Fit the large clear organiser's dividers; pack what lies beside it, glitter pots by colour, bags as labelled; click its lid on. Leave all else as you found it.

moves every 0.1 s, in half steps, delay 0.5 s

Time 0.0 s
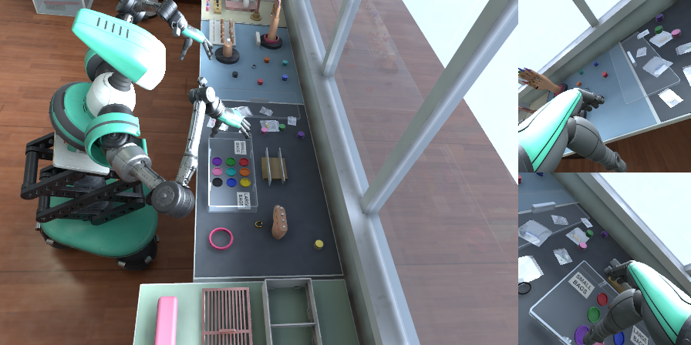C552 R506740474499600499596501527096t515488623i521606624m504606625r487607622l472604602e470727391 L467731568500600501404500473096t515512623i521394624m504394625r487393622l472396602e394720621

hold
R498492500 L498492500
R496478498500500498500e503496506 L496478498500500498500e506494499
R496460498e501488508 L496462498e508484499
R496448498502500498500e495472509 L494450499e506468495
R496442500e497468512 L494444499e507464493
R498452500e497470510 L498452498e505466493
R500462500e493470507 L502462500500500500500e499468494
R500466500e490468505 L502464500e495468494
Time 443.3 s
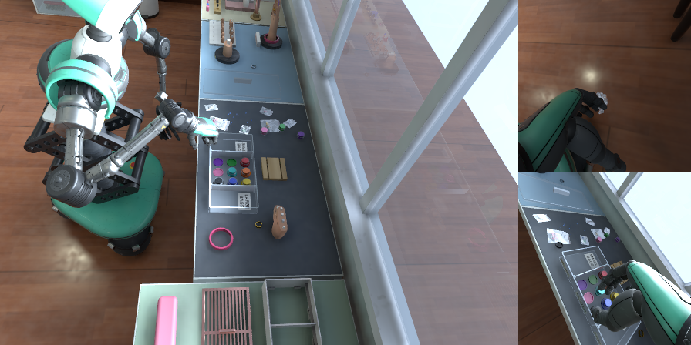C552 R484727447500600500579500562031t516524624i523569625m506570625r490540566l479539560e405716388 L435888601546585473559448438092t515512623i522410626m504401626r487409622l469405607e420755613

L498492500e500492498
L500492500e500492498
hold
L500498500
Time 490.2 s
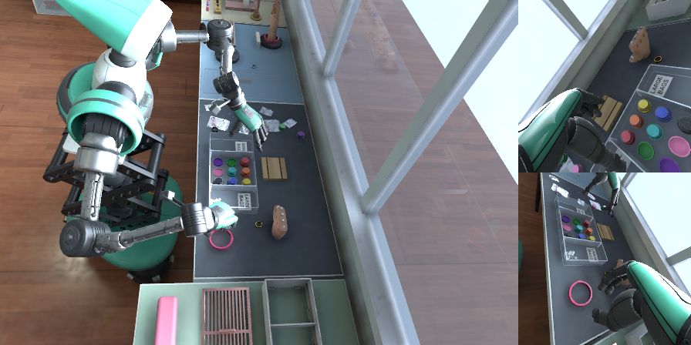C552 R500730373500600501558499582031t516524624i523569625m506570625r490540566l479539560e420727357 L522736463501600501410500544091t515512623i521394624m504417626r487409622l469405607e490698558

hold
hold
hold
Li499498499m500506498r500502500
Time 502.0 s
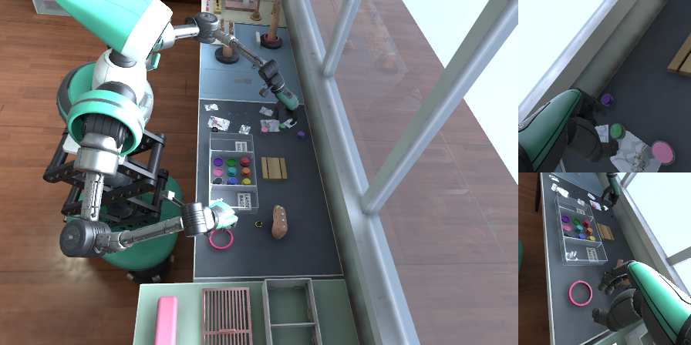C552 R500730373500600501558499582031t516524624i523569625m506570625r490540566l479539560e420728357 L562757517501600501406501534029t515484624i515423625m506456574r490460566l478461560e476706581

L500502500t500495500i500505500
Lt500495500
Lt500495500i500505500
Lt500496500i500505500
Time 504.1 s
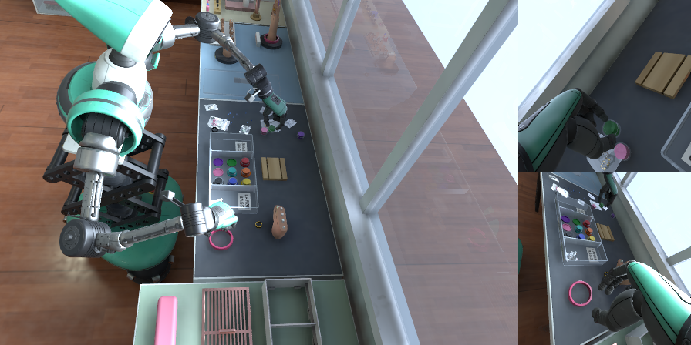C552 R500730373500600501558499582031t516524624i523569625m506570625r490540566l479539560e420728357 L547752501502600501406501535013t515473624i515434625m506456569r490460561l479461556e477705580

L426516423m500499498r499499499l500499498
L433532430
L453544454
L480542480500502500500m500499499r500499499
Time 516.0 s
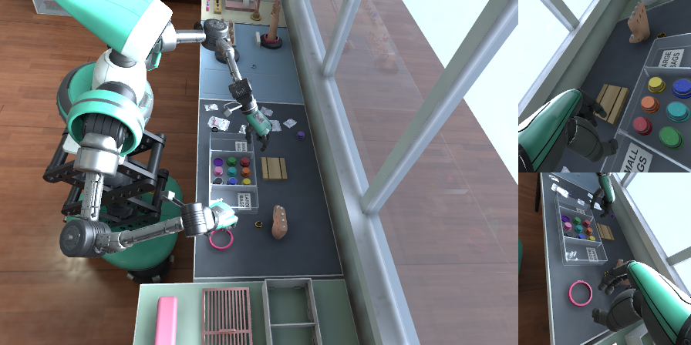C552 R500730373500600501558499582031t516524624i523569625m506570625r490540566l479539560e420728357 L535751476501600501415501553026t515481624i515425625m506456574r490460566l479461559e485705569

L590498564502468498500
L590504564502470500500
L584510558500472498500
L560522543500478498500e512500475
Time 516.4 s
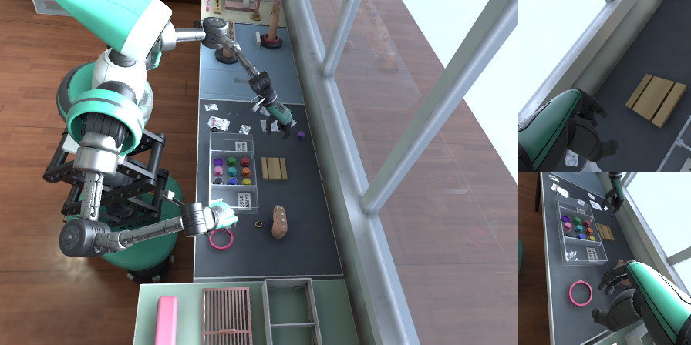C552 R500730373500600501558499582031t516524624i523569625m506570625r490540566l479539560e420727357 L554749490501600500405500532026t515481624i515425625m506456574r490460566l479461559e484703569

L536528525500484498500
L515518511
hold
hold
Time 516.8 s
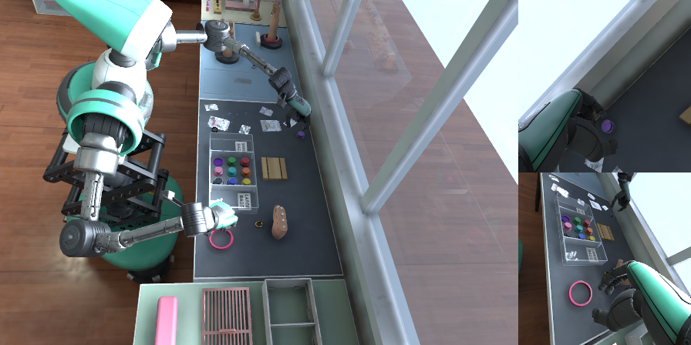C552 R500730373500600501558499582031t516524624i523569625m506570625r490540566l479539560e420727357 L576749505501600501400501508026t515481624i515425625m506456574r490460566l479461559e488703564

L500518500
L502536502
L502544502
L502538500
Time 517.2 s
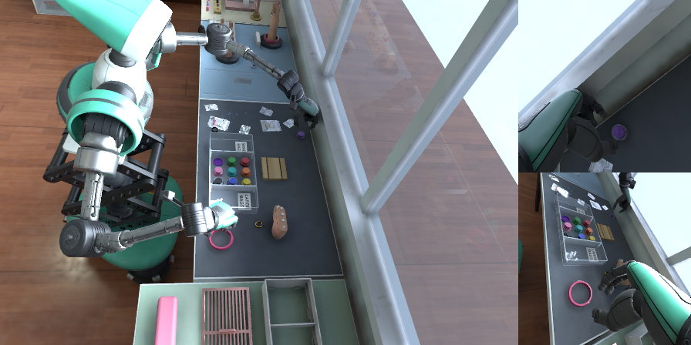C552 R500730373500600501558499582031t516524624i523569625m506570625r490540566l479539560e420727357 L581753508501600500400501500026t515481624i515425625m506456574r490460566l479461559e489704561

L498524500
hold
hold
L500498500
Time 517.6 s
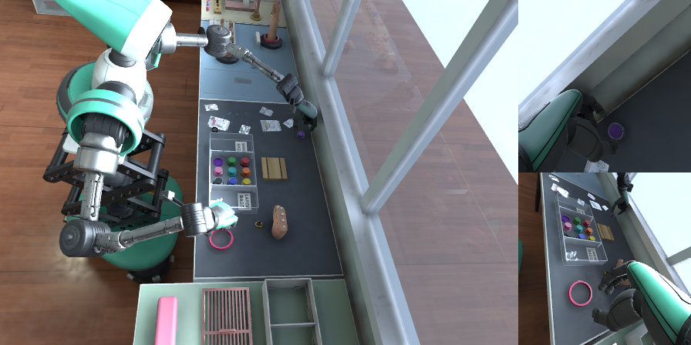C552 R500730373500600501558499582031t516524624i523569625m506570625r490540566l479539560e420727357 L581758508501600501400501501026t515481624i515425625m506456574r490460566l479461559e488705561

Lt500498500i500503500
L500500500t500495500i500505500
Li500505500
Lt500496500i500505500
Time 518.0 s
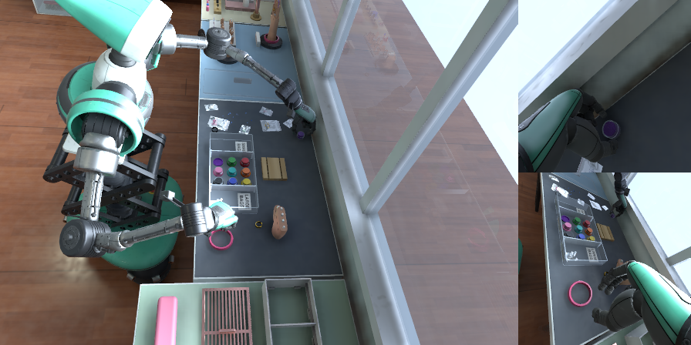C552 R500730373500600501558499582031t516524624i523569625m506570625r490540566l479539560e420727357 L581762508501600501400501501026t515481624i515425625m506456574r490460566l479461559e488708560

L500500500t500496500i500505500
Li500505500
Lt500496500i500505500
L498496500t500501500i500501500
L494484497t500496499i500505498
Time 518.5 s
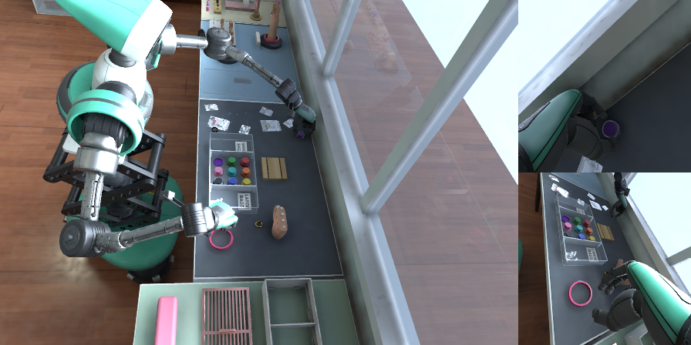C552 R500730373500600501558499582031t516524624i523569625m506570625r490540566l479539560e420727357 L581762508502600501400502501019t515477624i515429625m506456574r490460566l479461559e488708560

L485470491500504500500t501492498i501509497m500500497r500500497l501499498
L460462478502512500500t501488497i501511497
L430464462502518500500r500500497l501500497e485484538
L413470452500522500500m500500497r500500497l501500497e483486538
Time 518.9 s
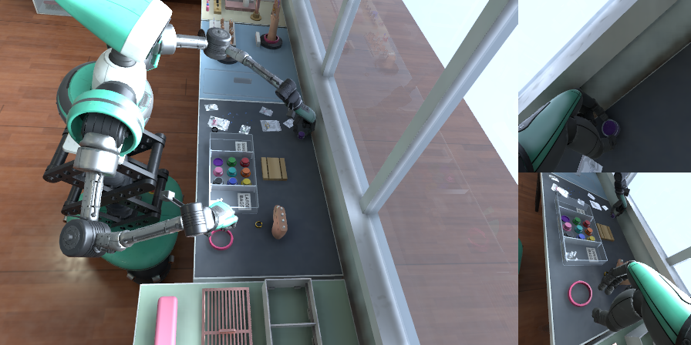C552 R500730373500600501558499582031t516524624i523569625m506570625r490540566l479539560e420727357 L581762508502600501400502501015t515475624i515433626m506456574r490460566l479461559e488708560

L407476449500522502500m500500497r500500497e483490534
L405478449500522502500r500500497l500500498e487492527
L405482447500524502500m500500497r500500497l500500498e488494521
L405484447500524502500e491496515
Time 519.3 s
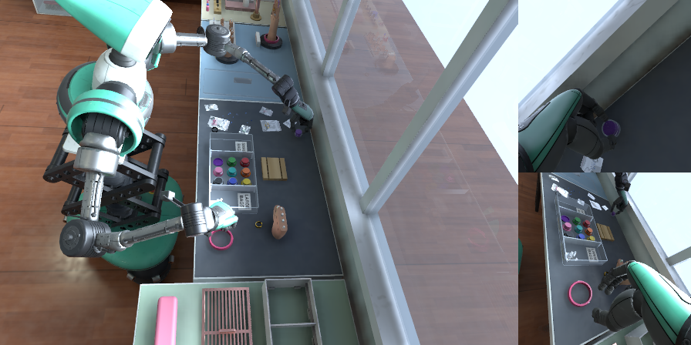C552 R500730373500600501558499582031t516524624i523569625m506570625r490540566l479539560e420727357 L575756505502600501400502506014t515474624i515434625m506456571r490460563l479460558e487706563

L405484447500524502500m500500497r500499497l500499498e493496511
L403488447500524502500e498498504
L405488447500524502500m500500497l500499498e500498500
L403494447500524502500e503500494
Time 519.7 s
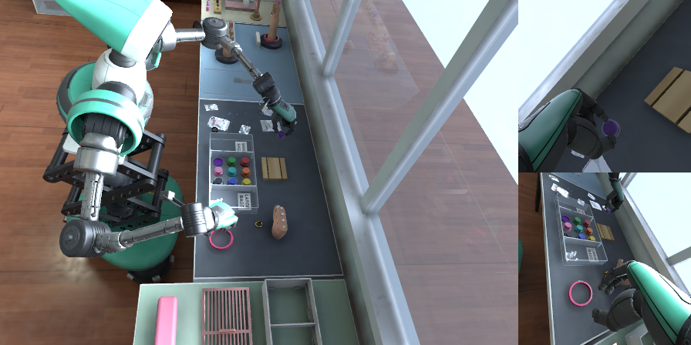C552 R500730373500600501558499582031t516524624i523569625m506570625r490540566l479539560e420728357 L555752494502600501403502522014t515474624i515434625m506456568r490460560l479461555e484704570

L402494445500524500500m500499498r499499499l500499499e507500489
L403502447500522502500e510504483
L405508447500522502500e514508477
L409520450500522502500r500498499e513514473
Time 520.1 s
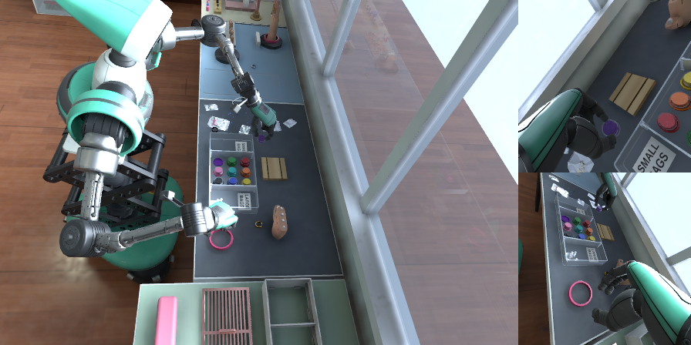C552 R500730373500600501558499582031t516524624i523569625m506570625r490540566l479539560e420727357 L535749483502600501408501539014t515474624i515434625m506456565r490459557l479460552e483703573

L419532455500522502500e511520473
L447538471498516500500e506522481
L475540486500510500500
L494526497
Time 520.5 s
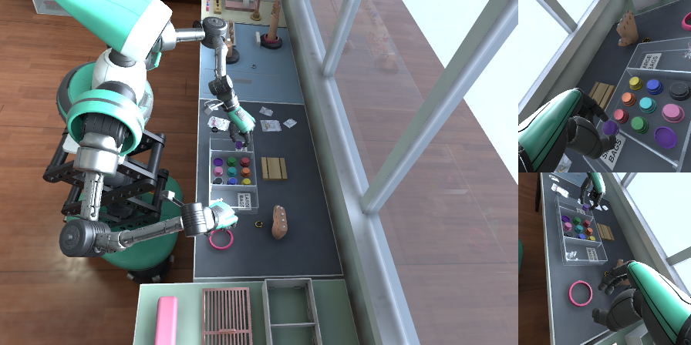C552 R500730373500600501558499582031t516524624i523569625m506570625r490540566l479539560e420727357 L514749472502600501416501554014t515474624i515434625m506455563r490458556l478459551e484703570

L500508500
L500500500498500500500
hold
hold
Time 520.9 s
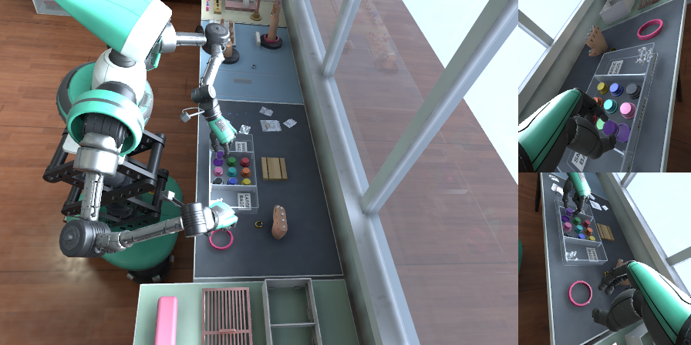C552 R500730373500600501558499582031t516524624i523569625m506570625r490540566l479539560e420727357 L500756464502600501424501565014t515474624i515434625m506455563r490457556l478459551e486707565

L500506502
L500514502
L500516500
L500514500
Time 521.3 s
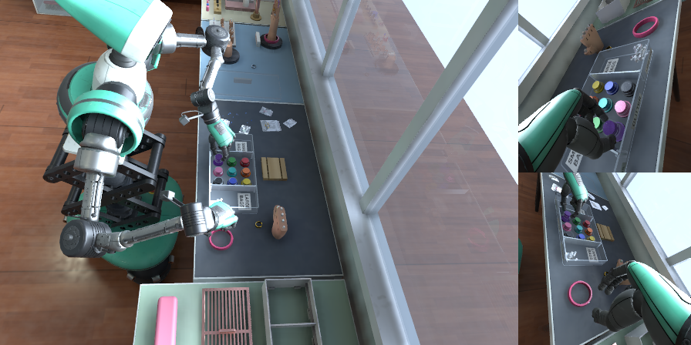C552 R500730373500600501558499582031t516524624i523569625m506570625r490540566l479539560e420728357 L500758463502600501425501566014t515474624i515434625m506455563r490457556l478459551e486709565

L500512500
L500510500
L500506500
L500502500
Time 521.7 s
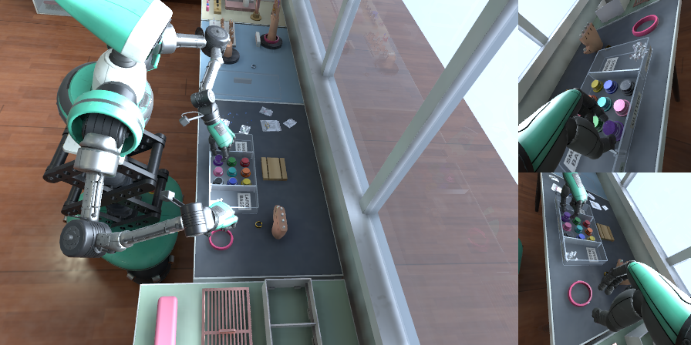C552 R500730373500600501558499582031t516524624i523569625m506570625r490540566l479539560e420728357 L500760464502600501425501566014t515474624i515434625m506455563r490457556l478459551e486710565

hold
hold
L500500500t500495499i501505499
Lt500501500i500501500
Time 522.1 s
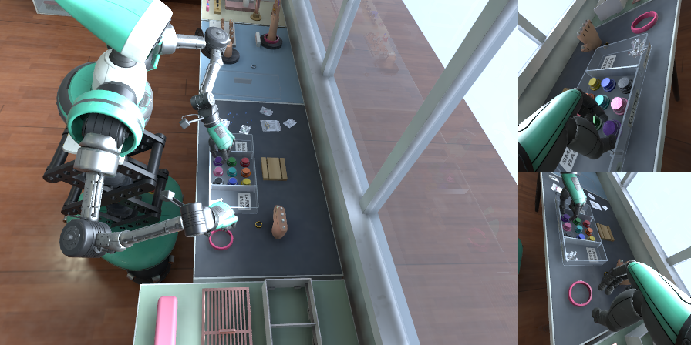C552 R500730373500600501558499582031t516524624i523569625m506570625r490540566l479539560e420728357 L500762464502600501425501566014t515474624i515434625m506455563r490457556l478459551e486711565

Li500499500
Lt500502500i500498500
Lt500502500i500498500
L500498500t500502500i500498500
Lt500502500
Lt500502500
Lt500502500
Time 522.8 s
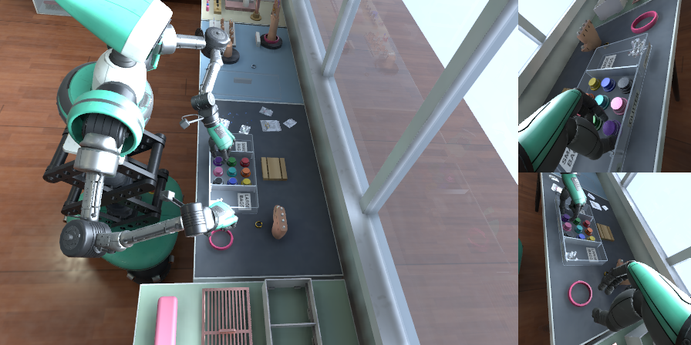C552 R500730373500600501558499582031t516524624i523569625m506570625r490540566l479539560e420728357 L500762464502600501425501566016t515475624i515433625m506455563r490457556l478459551e486711565

hold
hold
Lt501501500
hold
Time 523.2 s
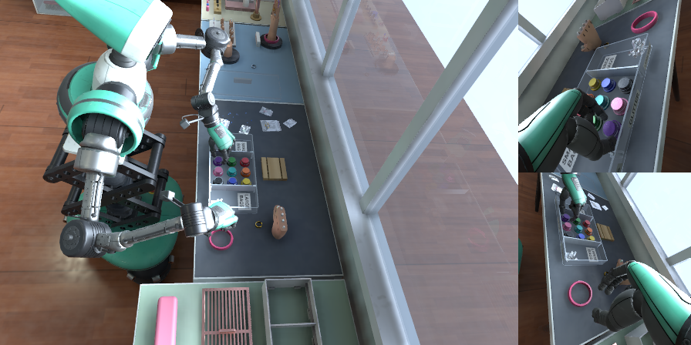C552 R500730373500600501558499582031t516524624i523569625m506570625r490540566l479539560e420728357 L500762464501600501425501566019t515477624i515431625m506455563r490457556l478459551e486711565

hold
hold
hold
hold
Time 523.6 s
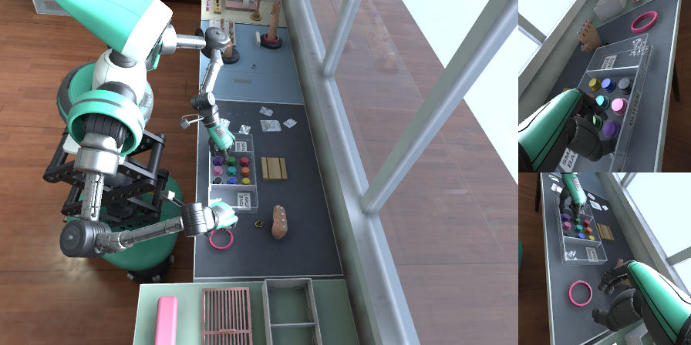C552 R500730373500600501558499582031t516524624i523569625m506570625r490540566l479539560e420728357 L500762464502600501425501566020t514478624i515431625m506455563r490457556l478459551e486711565

hold
hold
hold
hold
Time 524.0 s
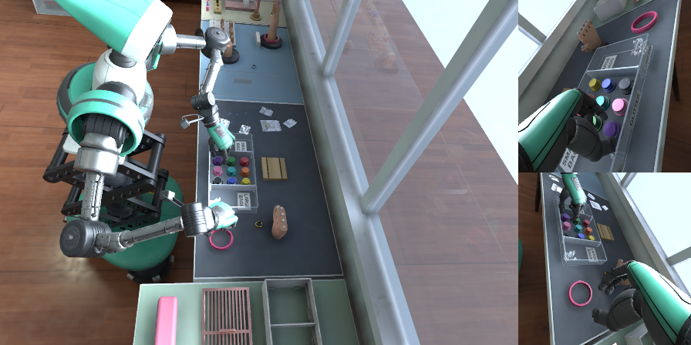C552 R500730373500600501558499582031t516524624i523569625m506570625r490540566l479539560e420728357 L500762464502600501425501566021t515479624i515431625m506455563r490457556l478459551e486711565

L500478500t499499501
L498458500
L498450500t500499500i500499500m500501504r500501502l500501502
L500454500i500498500m500502507r500502506l500501503e504472498
L500470500m500502508r500502504l501503504
Lm500500506r500503504l501501505
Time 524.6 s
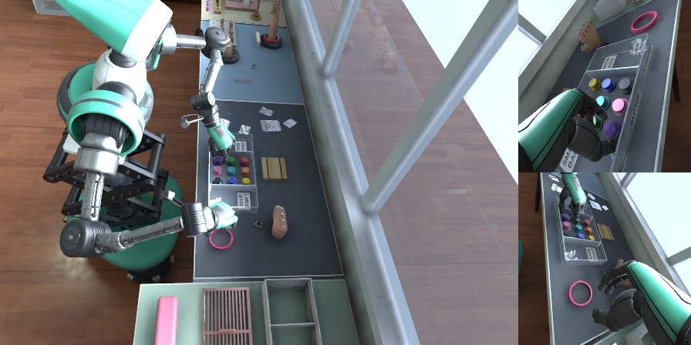C552 R500730373500600501558499582031t516524624i523569625m506570625r490540566l479539560e420728357 L500762464501600501425501566021t515479624i515431625m506455563r490457556l478459551e486711565

Lm500499504r500502504
Lm500500502l500500503
Lm500500502
Lm500500502r500500502l500500502
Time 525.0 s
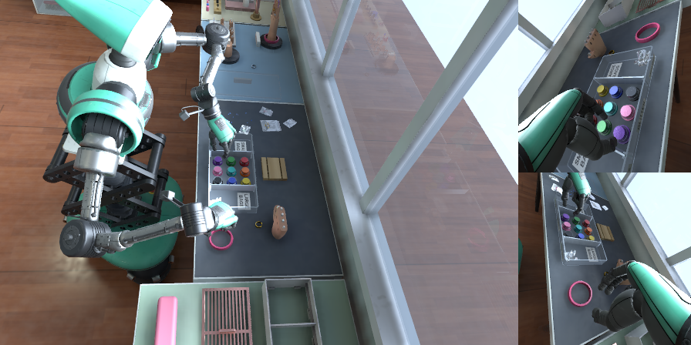C552 R500730373500600501558499582031t516524624i523569625m506570625r490540566l479539560e420728357 L500752463502600500425501566019t515478624i515429625m506457568r490459559l478460553e486707565

Lt500502501i500498501
Lt500509502i500490502
Lt500520502i500478501
Lt500526500i500475499r500499501
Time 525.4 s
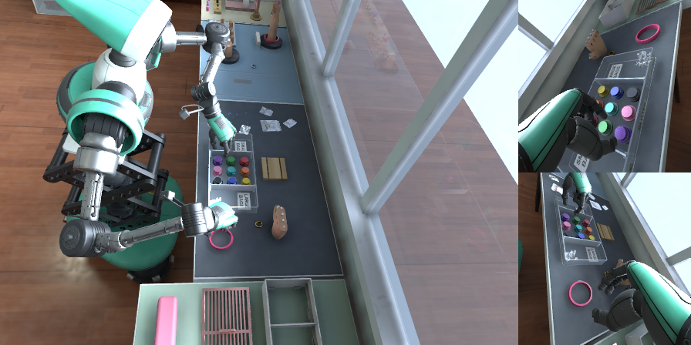C552 R500730373500600501558499582031t516524624i523569625m506570625r490540566l479539560e420727357 L500752464502600501425501566020t515478624i515428625m506457573r490461564l478461558e486706565

Lt500526497i500477496
hold
Li500493498
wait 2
L500500502500502500500t500498501
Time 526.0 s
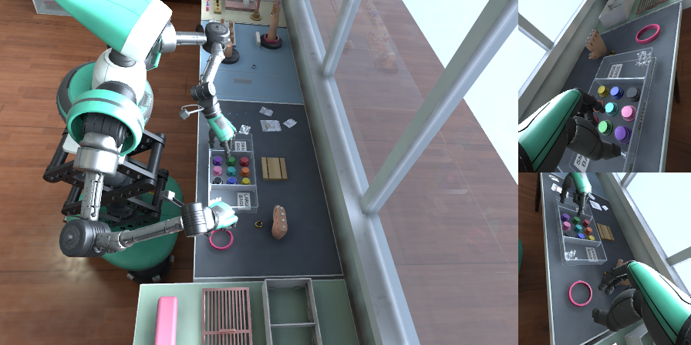C552 R500730373500600501558499582031t516524624i523569625m506570625r490540566l479539560e420727357 L500752464502600501425501566048t515495626i515408627m506457574r490461565l478461560e486706565

L498500504500508500500t500489502i500506502
L497498508500516500500t500485501i500511502
L497498514500526500500t500486499i500512501
L498498520500534500500t500491495i500512498
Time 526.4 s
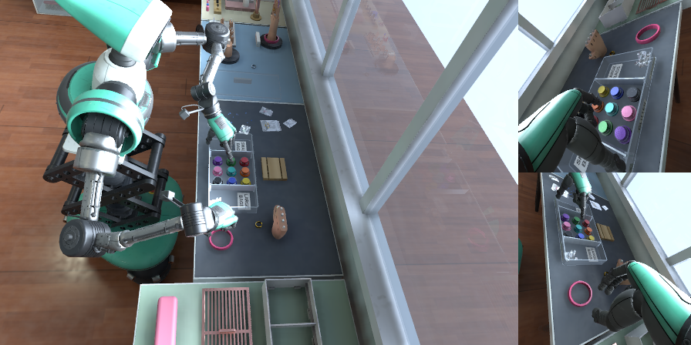C552 R500730373500600501558499582031t516524624i523569625m506570625r490540566l479539560e420727357 L500752464502600501425501566071t515512623i515394623m506457574r490460566l478461560e486706565

L496498522500538500500t500491489i500510492
L496498522500538500500t501489484i500512484
L498498520500538500500t501491487i501511485
L498498520500540500500t501492492i502510490
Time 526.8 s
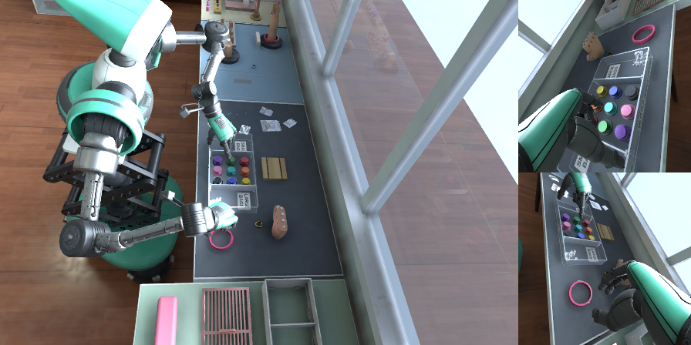C552 R500730373500600501558499582031t516524624i523569625m506570625r490540566l479539560e420727357 L499752465502600501430501572055t515500625i515403626m506457574r490460566l478461560e485705569

L496498520500540500500t500497497i501503496
L496498522500538500500t500496499i500503499
L496500522500538500500t500498499i500502499
L496500520500540500500t500496499i500504499m500500498r500500498l501500499e493494511
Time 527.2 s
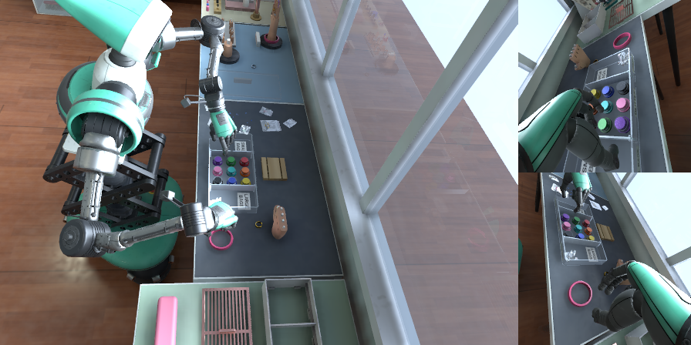C552 R500730373500600501558499582031t516524624i523569625m506570625r490540566l479539560e420727357 L499752469502600501450500586037t515489615i515417618m506457574r490460566l478461560e481704575

L496498520502540500500t500500499i500501500m500499500r500499500l501500500
L496498522502538500500t500499500i500502500m500500499r500500499l500500499
L498498522500538502500t500500501i500499501m500500501r500500501l500500501
L496500522500540502500t500500501i500502500l500501500
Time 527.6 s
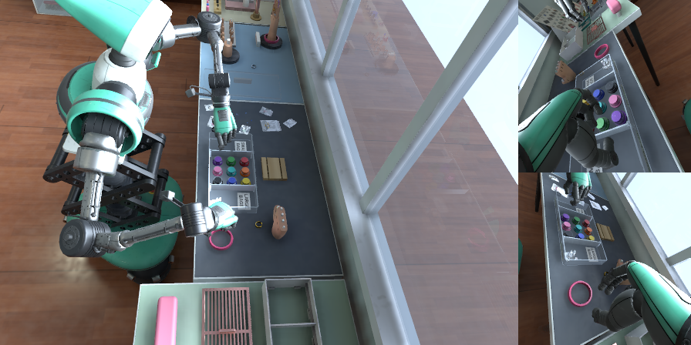C552 R500730373500600501558499582031t516524624i523569625m506570625r490540566l479539560e420727357 L498751473502600501476500597026t516482607i516425608m506457574r490460566l478461560e478704579

L496498520500540500500i500499500l500500501
L496498520502538500500
L496498520502538500500
L496498520500540500500
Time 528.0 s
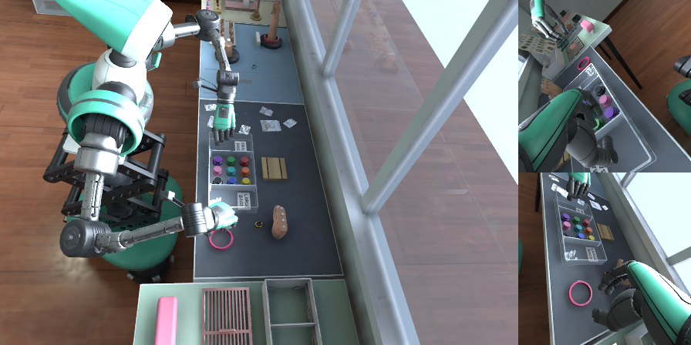C552 R500730373500600501558499582031t516524624i523569625m506570625r490540566l479539560e420728357 L497751478502600501505499600023t516480606i517427607m506456574r490460566l479461559e476703581

L496498520500540500500
L496498520500538500500e509496489
L496500520502538500500
L496500522502538500500
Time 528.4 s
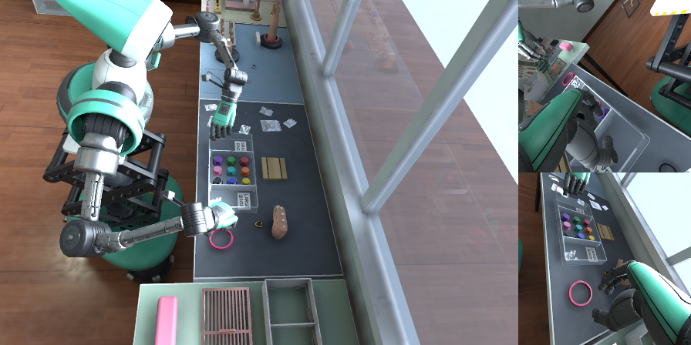C552 R500730373500600501558499582031t516524624i523569625m506570625r490540566l479539560e420728357 L496751483501600501537499593022t516479607i517427607m506457574r490460566l479461560e476705581

L496500520500538500500
L496498520500538500500
L496498520502540500500
L496500522502538500500
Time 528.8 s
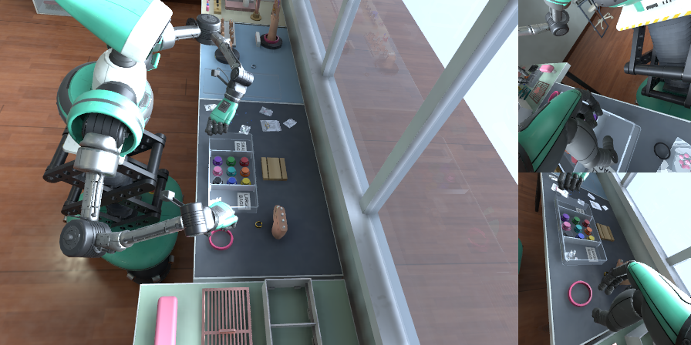C552 R500730373500600501558499582031t516524624i523569625m506570625r490540566l479539560e420728357 L496750487501600500559499581023t516479607i517427607m506457574r490460566l479461560e478706579

L496500520500538500500e509494487
L496500520500538500500
L496500520502538500500
L496502520502538500500
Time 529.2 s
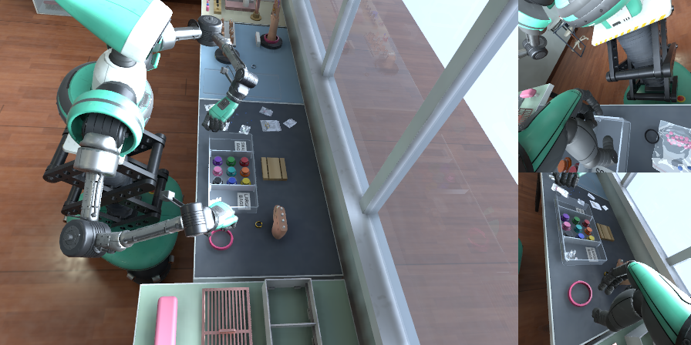C552 R500730373500600501558499582031t516524624i523569625m506570625r490540566l479539560e420728357 L495750491502600500579499561023t516479607i517427607m506457574r490460566l479461560e479706577

L496502520502540500500
L496504522502540500500
L496506520500538500500
L498510516500536500500e509486491
